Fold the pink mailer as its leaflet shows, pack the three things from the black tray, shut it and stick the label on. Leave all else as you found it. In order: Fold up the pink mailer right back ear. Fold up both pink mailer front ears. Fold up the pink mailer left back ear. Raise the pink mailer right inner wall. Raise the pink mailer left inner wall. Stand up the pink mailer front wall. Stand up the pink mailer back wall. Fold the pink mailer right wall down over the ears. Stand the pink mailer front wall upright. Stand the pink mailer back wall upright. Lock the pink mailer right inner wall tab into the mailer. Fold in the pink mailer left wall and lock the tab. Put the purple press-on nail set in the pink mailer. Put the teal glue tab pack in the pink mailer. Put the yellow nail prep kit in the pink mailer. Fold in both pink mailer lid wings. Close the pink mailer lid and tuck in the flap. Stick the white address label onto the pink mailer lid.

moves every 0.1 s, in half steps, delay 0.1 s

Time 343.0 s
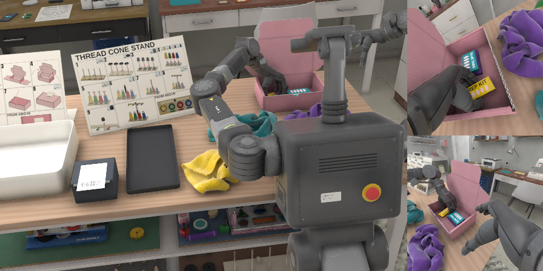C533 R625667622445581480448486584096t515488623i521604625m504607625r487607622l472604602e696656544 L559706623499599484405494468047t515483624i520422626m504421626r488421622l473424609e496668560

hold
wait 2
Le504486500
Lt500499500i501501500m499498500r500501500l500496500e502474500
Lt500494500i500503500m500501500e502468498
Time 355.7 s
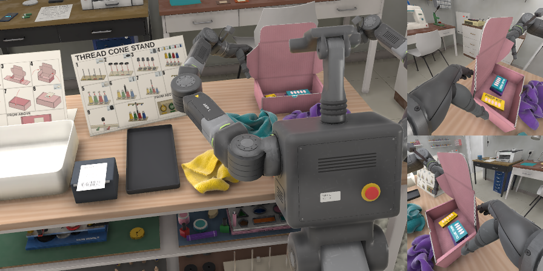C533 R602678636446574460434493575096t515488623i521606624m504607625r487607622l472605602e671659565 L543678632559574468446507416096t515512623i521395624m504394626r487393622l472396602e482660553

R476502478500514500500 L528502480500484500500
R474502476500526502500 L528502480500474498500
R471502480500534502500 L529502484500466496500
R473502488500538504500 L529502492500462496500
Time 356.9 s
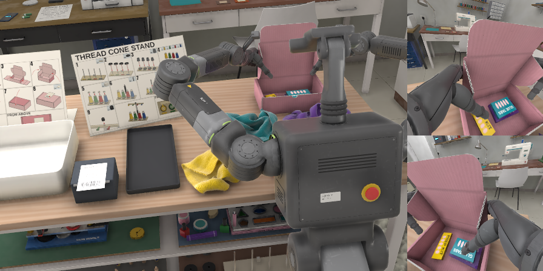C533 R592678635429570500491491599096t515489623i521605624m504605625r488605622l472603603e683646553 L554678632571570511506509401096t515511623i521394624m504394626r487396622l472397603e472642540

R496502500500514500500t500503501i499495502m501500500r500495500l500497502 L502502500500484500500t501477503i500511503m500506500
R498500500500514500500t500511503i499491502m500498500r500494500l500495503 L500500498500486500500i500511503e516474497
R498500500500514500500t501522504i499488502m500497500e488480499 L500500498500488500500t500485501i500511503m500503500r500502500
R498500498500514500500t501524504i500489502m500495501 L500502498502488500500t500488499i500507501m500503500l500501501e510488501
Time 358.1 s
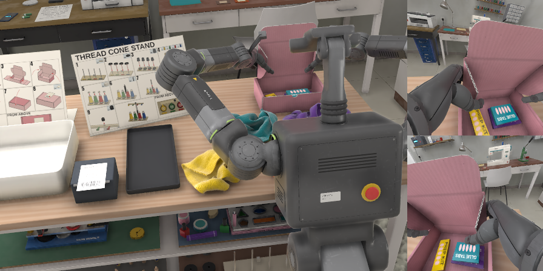C533 R591678636429569512508492599066t515510627i521587626m504595626r488594622l473595607e680637551 L554678633568569523523509403053t515483624i521418626m504410625r488409622l472408608e476634539

R500502498502502500500t501510499i500492500m500496500r500496500l500497502 Lt501489498i500506499m500508500r500509500l500509501
Rt501510498i500491499m500495499r500494500l500495502 Lt500496500i500501500m500501500r500502500l500501500
Rt501510498i500490499m500494500r500494500l500494501 Lt500502501i500498501m500495500r500495500l501497500
Rt501513497i500488498m500492499r500492500l500492501 L500502498500498500500t500505501i500500501m500500501r500500499l500503500
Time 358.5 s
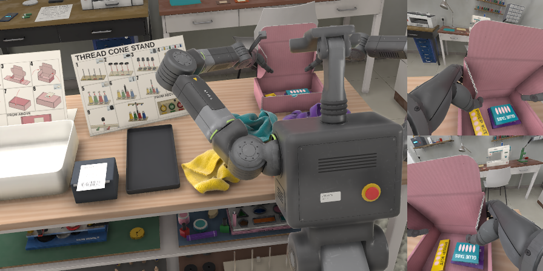C533 R591678636429569513509491599053t515517625i521581626m504589625r488588622l473590609e680637551 L554678633568569523523509403046t514480623i521420625m504417625r488416622l472415610e476634539

R498502496500502500500t501516496i500485498m500489499r500489500l500489500 Lt501502500i500501500m500501500r500503500l500502500
Rt501515497i499485498m500489499r500489500l500490500 Lt502493499i500505499m500504500r500510500l500507499
R498500496i499485498r500497499 Lt502482498i500508499m500504499l500504499
Ri500489499m500496500r500496499 Lt502476496i500510499m500506499
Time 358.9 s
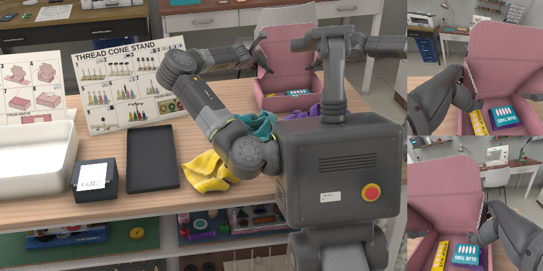C533 R591678636429569513510491599040t516522623i521576625m504579625r487581622l473577609e680637551 L554678633568569523524508403049t515484624i521421625m504417625r488420622l473419609e476634539

Rt500510499i500490499m500498500 Lt501479496
Rt499507499i500491499r500498500 Lr500504499
Rt499506499i500492499 Lt500483497m500502500
Rt499505500i500493500m500499500 L500502498502500500500
Rt499505500 Lt499485498
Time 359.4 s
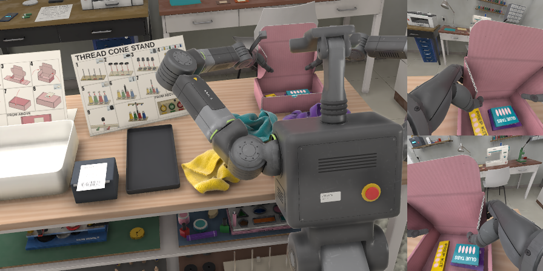C533 R591678636429569513510491599042t515521623i521576625m504579625r487581622l473576609e680637551 L554678633568569523524508403042t516479623i521423625m504421624r487419622l473421609e476634539

Rt499504500
R498502496502500498500t500505500i500494499m500500499r500499500 L500502496502500500500t499487498i500506500m500501500
R499508490512500499500t500504500e510516501 L501508488512500501500i500505500
R499512482524500500500i500495499e528546500 L501512482524500504500t499487498r500504500e466548501
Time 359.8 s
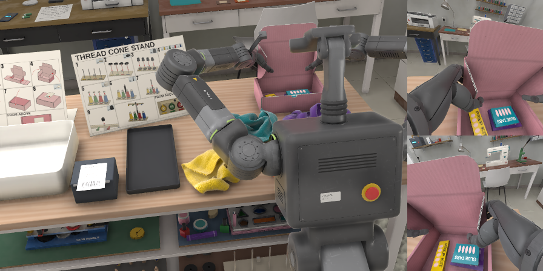C533 R591678636429569514510491599044t514519623i521576626m504579625r487581622l473576609e680637551 L554678633568569524525509403043t515480623i521423625m504421625r487419622l473421609e476634539

R500516478532500502500t501507499i500493499 L502516478532500504500
R500516478536500503500t501510499i500491499m500499501 L502516478536500503500
R499516480538498503500t501511499m500498501 L502518478538500503500
R499518480538498503500t500509499m500498500 L501518480538500503500
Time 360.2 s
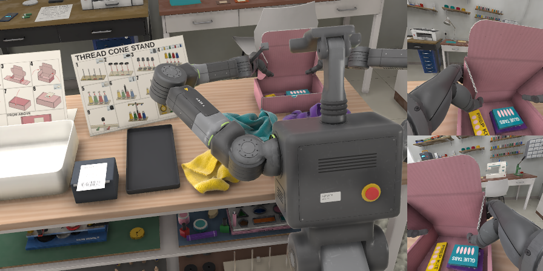C533 R591680633429565527511472596043t515520623i521576625m504580625r487582622l473576609e687649551 L554680630567565537524527407043t515480623i521423625m504421625r487419622l473421609e468647539

R499518480538500503500t500508499i500492499 L501520482538500503500
R499520482538500503500t500506499i500493499 L503522482538500503500e484580499
R499522484536498503500t500505500m500499500 L501522484538500503500e488576497
R499522484536498503500t500504500i500494499 L501522484538500503500e492574495
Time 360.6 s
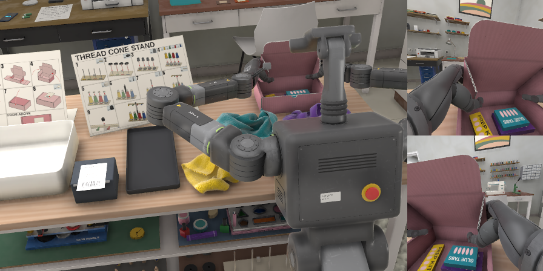C533 R592683630428555542512450586042t515521623i521576625m504579625r487581622l473576609e692666550 L554683627566555552524550417043t515480623i521423625m504421625r487419622l473421609e463664539

R499516488526500502500 L501518488528500502500
hold
Ri500492499m500499500
R498502498
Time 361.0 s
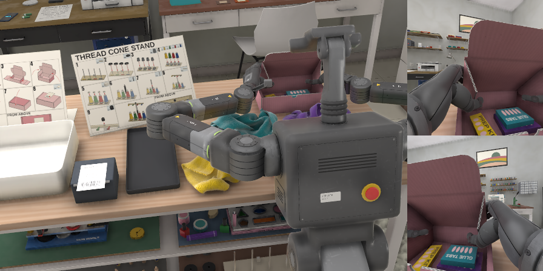C533 R592685629427546550512436576043t515519623i521576625m504579625r487582622l473576609e693676549 L554685626565545561523564427043t515480623i521423625m504421625r487419622l473421609e462674538

Ri500493500
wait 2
Rt500505500i499494499 L500504500
Rt500504500
Ri500495499m500500499
Ri500494499
Rt500506500i500492499m500499500
Rt501509499i500491499
Rt500505499i500495499m500499500r500499500
Rt500501500i500499500m500500499r500499500
Rt500498500i500501500m500501499r500501500l500501500
Rt500497500i500502500m500502500r500502500l500502500
Rt500498500i500502500m500503500r500503500l500503500
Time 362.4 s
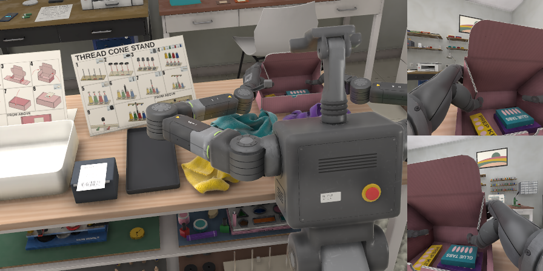C533 R592685629426546550512436576047t514517623i521578625m504581624r487583622l473577609e693677549 L555685626565545561523564427043t515480623i521423625m504421625r487419622l473421609e462675538

Rt500498500i500502500m500503500r500503500l500503500
Rt500496500i500503500m500503500r500503500l500504500
Ri500503500m500501500r500501500
Ri500503500m500499500r500499500
Rt501498501r500498500
Rt501494501i500505500m500502500r500501500l500506500
R500500498t502493501i500504500
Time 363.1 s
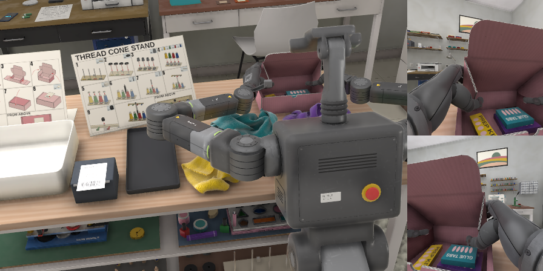C533 R591685629426546550512436576056t514512624i521583625m504583624r487584622l473582610e693676549 L554685626565545561523564427043t515480623i521423625m504421625r487419622l473421609e462675538

R502500496t502494501m500503501l500505500 Lt498487499r501504499
Rt502493500i500503500m500504501r500504500
R502498496t501494500m500504500l500504499
R502498496t501493500i500504500m500505500r500505500l500505498
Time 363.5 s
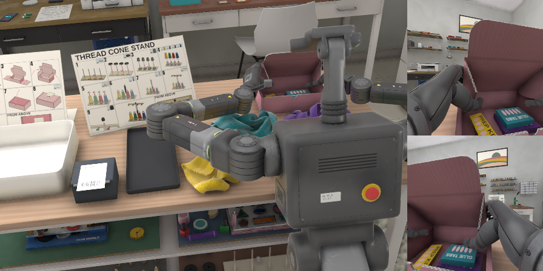C533 R592685628426546550512436576069t516503624i521588625m504587625r487588622l473588609e693676549 L554685626565545561523564427044t514481624i521423625m504421625r488419622l473421609e462675538

Rt500494500i500504500m500504500r500504500l500505498
R502500496t500494499i500505500m500505500r500505500l500505498
R502500496t500495499i500505500m500505500r500505500l499506498 Lt500487498i500504500m500500499r500503500
R502498496t500495499i500505500m500505500r500505500l499506497
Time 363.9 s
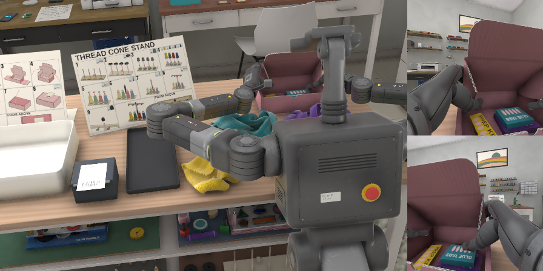C533 R592685628427546550512436576082t515496624i521593625m504593625r487593622l473593608e693676548 L554685626565545560523564427044t514481624i521423625m504421625r488419622l473421609e462675538

Rt500496500i500504500m500505500r500505500l499505498
R502500496t500496500i500504500m500505500r500504500l500504498 Lt500485497i500506499m500502500
R502500496i500503500r500503500 Lt500483497i500507499r500504499
R502498496t501497499i500504500m500504500r500504499l500503498
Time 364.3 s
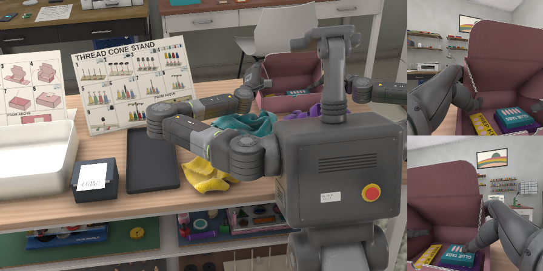C533 R593684627427546550512436576094t515490623i521599625m504599625r487599622l472599605e694676548 L555685626566545560523564427043t514480623i521423625m504420624r488419622l473421609e462675538

R502498496i500503500m500504500r500504499 Lt500485498
R502498496t501495498i500505499m500506500r500506500l499506497
R507496492l499506497 Lt500487498i500506500
R517490485
